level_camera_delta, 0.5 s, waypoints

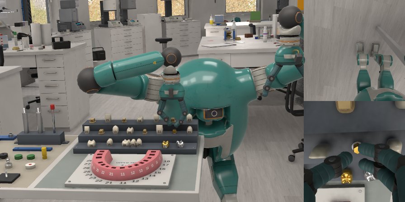R 56 425 1503, -1 100 0, 99 1 -13, 7, tips 0 -11 143, 12 13 145, -12 13 145. L 426 302 1383, 0 100 0, -100 0 -3, 126, tips 0 75 145, 12 -74 147, -12 -74 147. Base. Camera 510, -1 22 97, 100 4 0

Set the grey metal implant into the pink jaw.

R500524500500501500506t500496503i500501502m500501502 L500500499500500500500 B500500500
